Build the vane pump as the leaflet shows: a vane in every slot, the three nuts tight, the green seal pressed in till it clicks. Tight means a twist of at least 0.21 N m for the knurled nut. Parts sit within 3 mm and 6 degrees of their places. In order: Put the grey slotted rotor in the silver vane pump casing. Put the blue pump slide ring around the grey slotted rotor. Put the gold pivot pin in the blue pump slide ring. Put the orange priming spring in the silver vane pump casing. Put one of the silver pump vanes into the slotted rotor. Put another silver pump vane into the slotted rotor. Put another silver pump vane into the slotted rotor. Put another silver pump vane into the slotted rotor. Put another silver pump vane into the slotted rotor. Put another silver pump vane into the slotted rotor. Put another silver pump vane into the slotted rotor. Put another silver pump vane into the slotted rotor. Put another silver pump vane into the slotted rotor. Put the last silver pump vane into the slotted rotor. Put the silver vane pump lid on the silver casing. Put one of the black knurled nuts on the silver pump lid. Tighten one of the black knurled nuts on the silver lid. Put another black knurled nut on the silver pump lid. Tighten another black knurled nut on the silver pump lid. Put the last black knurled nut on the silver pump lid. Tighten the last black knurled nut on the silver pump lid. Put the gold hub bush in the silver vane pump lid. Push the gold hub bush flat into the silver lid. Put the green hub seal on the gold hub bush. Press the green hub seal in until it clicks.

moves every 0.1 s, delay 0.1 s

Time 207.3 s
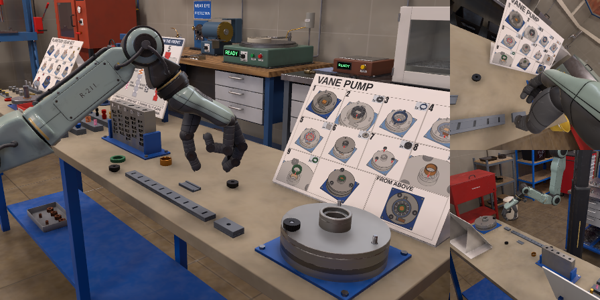C518 R491577460501600499599499511042t519525648i531587650m508587650r487549580e395559416

R462503540501485501500
R462504540501485501500
R462505541500486501500
R462506541500486501500
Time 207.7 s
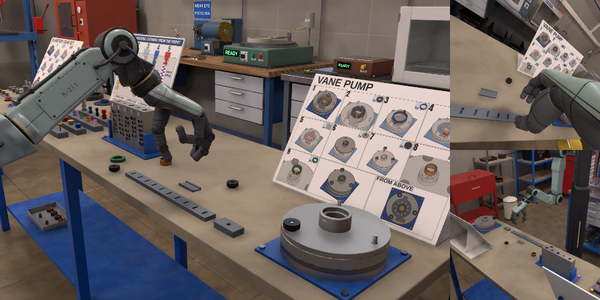C518 R474579477501600499594500533042t519525648i531587650m508587650r487549580e389560414

R463506540501485501500
R463507540501485501500
R462508540501486501500
R462509540501486501500
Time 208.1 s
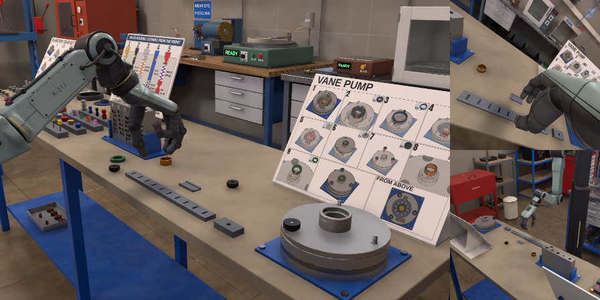C518 R458581495501600499585500553042t519525648i531587650m508587650r487549580e388560413

R462510540501485501500
R463511540501485501500
R463512540501486501500
R463514539501486501500
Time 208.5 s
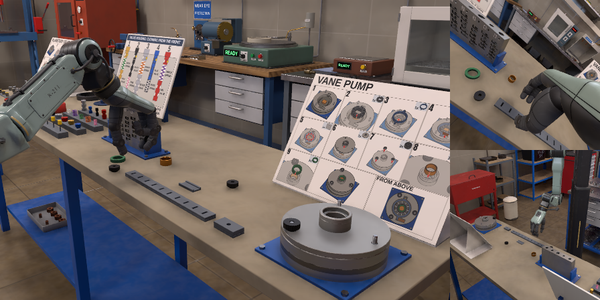C518 R441586513501600499572500570042t519525648i531587650m508587650r487549580e389560416

R465517537501486501500
R467520534501488501500
R475520526501491501500
R485519515501494501500
